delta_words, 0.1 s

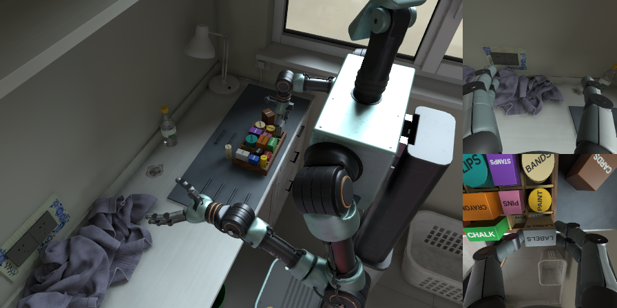R 205 1099 1162, 1 100 0, 42 -1 91, 41, tips 0 -29 145, 12 29 146, -12 29 146. L -198 857 594, -89 19 42, 43 0 90, 126, tips 0 75 145, 12 -74 147, -12 -74 147. Base. Camera 1210, -1 74 67, 100 1 0

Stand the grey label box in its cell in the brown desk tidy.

R down 15 tipaway 0 close 15t500510497i500491498m500491498 L right 0 tipaway 0
